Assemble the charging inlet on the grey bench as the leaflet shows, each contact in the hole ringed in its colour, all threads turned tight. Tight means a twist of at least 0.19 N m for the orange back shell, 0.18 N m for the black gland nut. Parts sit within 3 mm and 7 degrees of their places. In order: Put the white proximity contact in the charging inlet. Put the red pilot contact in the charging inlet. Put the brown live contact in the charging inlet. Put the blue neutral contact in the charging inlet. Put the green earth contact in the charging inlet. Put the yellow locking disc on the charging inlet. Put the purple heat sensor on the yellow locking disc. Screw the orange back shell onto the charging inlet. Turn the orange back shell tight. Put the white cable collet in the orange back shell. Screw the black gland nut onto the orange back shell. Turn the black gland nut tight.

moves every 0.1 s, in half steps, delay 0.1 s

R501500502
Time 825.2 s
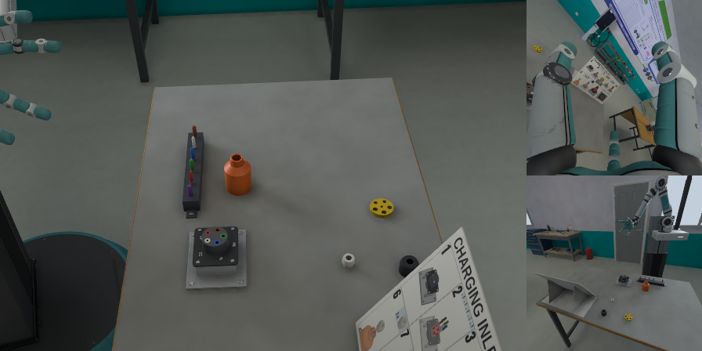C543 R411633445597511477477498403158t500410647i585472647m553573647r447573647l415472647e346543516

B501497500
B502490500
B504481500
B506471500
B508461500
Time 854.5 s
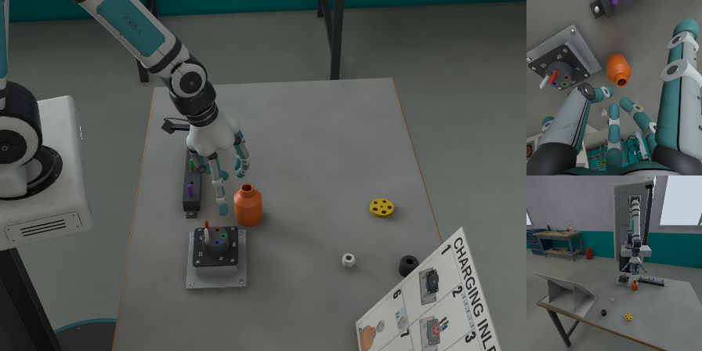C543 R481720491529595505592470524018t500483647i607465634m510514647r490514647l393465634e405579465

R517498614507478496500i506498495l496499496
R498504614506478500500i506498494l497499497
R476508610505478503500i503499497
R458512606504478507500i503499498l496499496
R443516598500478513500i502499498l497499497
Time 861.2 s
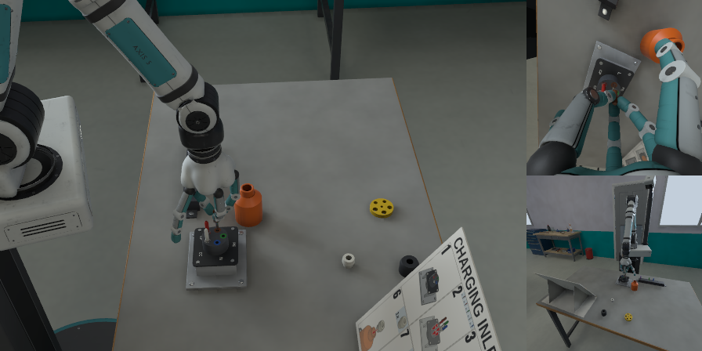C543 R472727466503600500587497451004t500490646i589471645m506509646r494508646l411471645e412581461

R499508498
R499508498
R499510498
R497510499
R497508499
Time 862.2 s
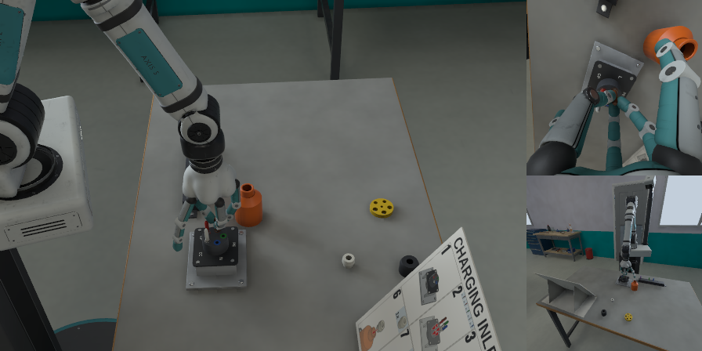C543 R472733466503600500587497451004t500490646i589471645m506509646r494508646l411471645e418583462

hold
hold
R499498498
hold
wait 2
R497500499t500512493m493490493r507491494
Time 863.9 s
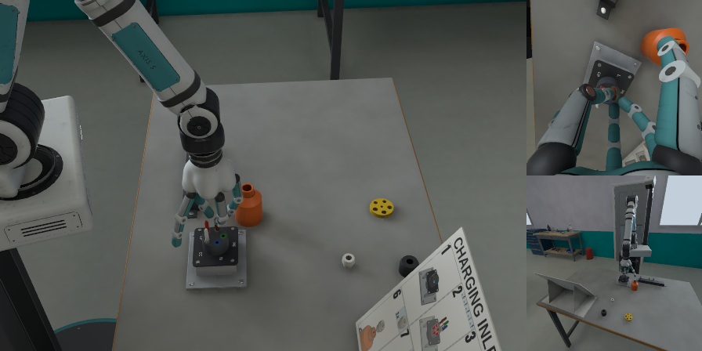C543 R473730466504600500587497451013t500486646i592470644m509512646r491511646l409470644e414581462

R513472582501454477500i513496491l487496491
R513484601502444479500i510497492l489497492
R510490610502440480500i508497493l492497493
R498496612500438487500l495498496
R483502610498438492500
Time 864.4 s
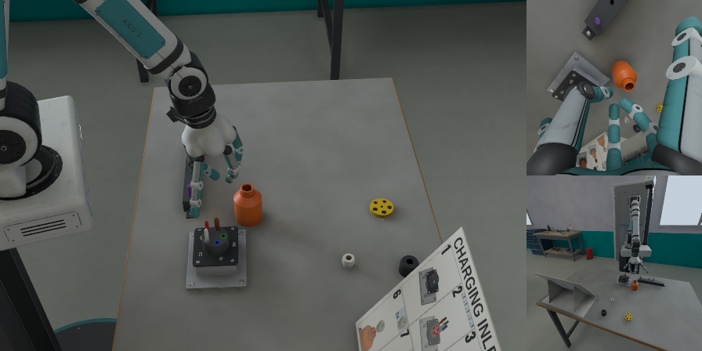C543 R476721487520598505597481487017t500483646i609465633m510513646r490513646l391465633e405579465

R469508606496438499500l498500499
R454514601492440507500
R442520596488440514500
R434524588485440517500l499499499
R438528574485448519500
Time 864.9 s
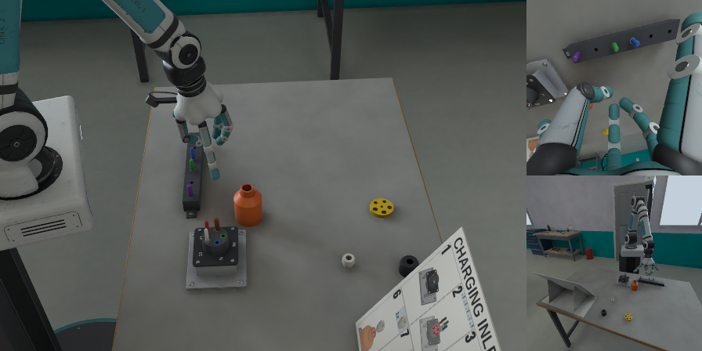C543 R466724518514599509586483548017t500483646i612463630m510513646r490513646l388464631e409581475

R447528557487460519500
R467524534490476514500
R483518514496488508500
R494510502
hold
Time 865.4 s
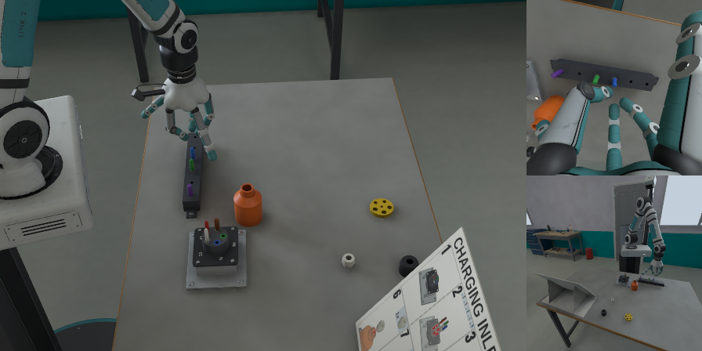C543 R455731532501600500568500573017t500483646i612463630m510513646r490513646l387463629e414586487

R499498498500500500500
hold
hold
R499514496
R499528496
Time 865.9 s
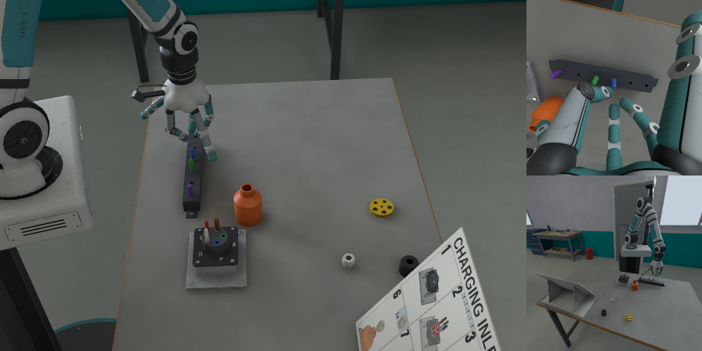C543 R454731532500600500567500574017t500483646i612463630m510513646r490513646l387463629e414586487

R499540498
R499544498t500501500m499499500r501499500
R499538498t500504500m498497500r503497500
R501524497
R499512498t500504500m497496500r503496500
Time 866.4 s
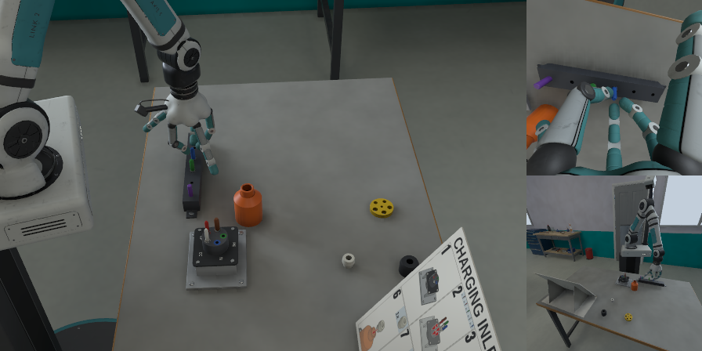C543 R454742532500600500567500574015t500485646i612463630m509513646r491512646l387463629e420591494

R499502498500502500500t500504500m497496500r503496500
Rt500504500m497496500r503496500
Rt500499500m499499500r501499500
Rt500507495i498501502m495494495r504494495l501501501
Rt500516489i495502504m491489490r508488490l504502504
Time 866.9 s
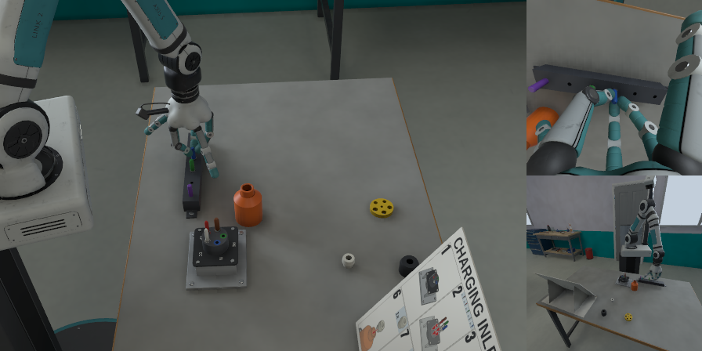C543 R455743532500600500568500574007t500488647i612463630m507509648r494509648l387463629e421591495

Rt500521486i494502505m489485487r511485487l507502506
Ri494502505m490486489r511486489l506502505
R497496497t500519487i494502505l506502505
R497486497i494502505l506502505
R499470498i494502504l506502505
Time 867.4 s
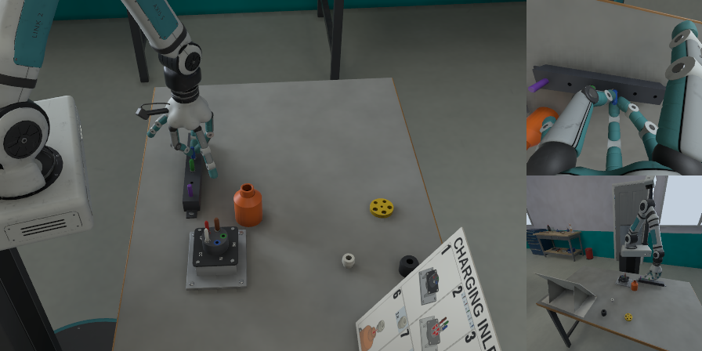C543 R454743532500600500568500574004t500490645i605466636m506508646r494507646l394466635e421591495

R501446496i494502504l505502504
R501426489i495502503
R505424469i494502503
R512434444500502500500
R520446418500506500500i495502503r510486489
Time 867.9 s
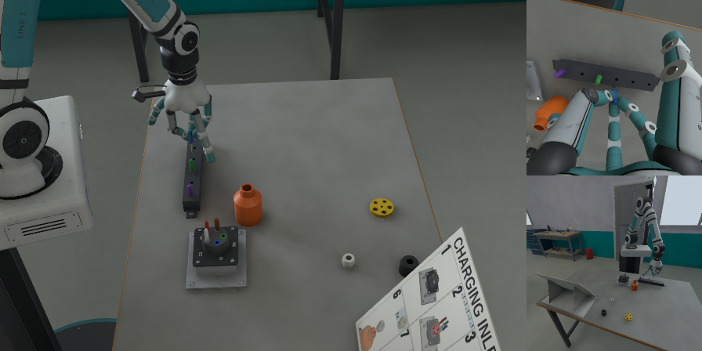C543 R455729529500600500568500574004t500490645i596469642m506508646r494507646l400468640e413584484

R524454398500508500500i495502502
R528462390500510500500
R532468389498512501500
R536474388497514499500
R540478389497516499500
